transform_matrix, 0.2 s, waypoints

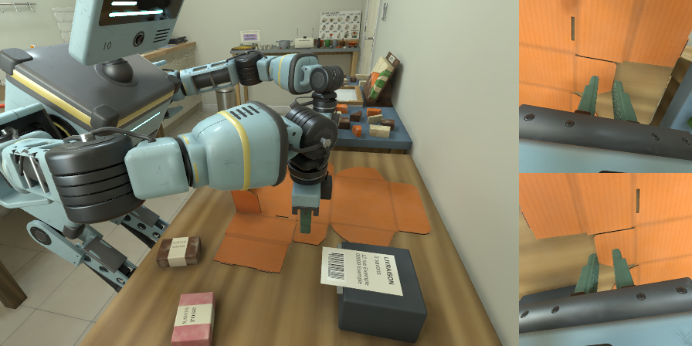R 637 -180 50, 0 10 -100, -3 99 10, 22. L 655 161 49, -1 -10 -100, 14 99 -10, 22. Base. Camera 660 -635 438, -21 83 -51, 97 22 -5
right matrix: -0.999 -0.033 0.002 0.637 -0.033 0.995 0.097 -0.180 -0.006 0.097 -0.995 0.050; gripper: 0.022
left matrix: -0.991 0.136 -0.015 0.655 0.137 0.986 -0.095 0.161 0.002 -0.096 -0.995 0.049; gripper: 0.022
base: 0.000 0.000 0.000

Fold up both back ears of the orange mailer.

right matrix: -0.999 -0.034 0.001 0.636 -0.034 0.995 0.097 -0.179 -0.004 0.097 -0.995 0.031; gripper: 0.044
left matrix: -0.990 0.137 -0.014 0.656 0.138 0.986 -0.089 0.159 0.002 -0.090 -0.996 0.029; gripper: 0.045
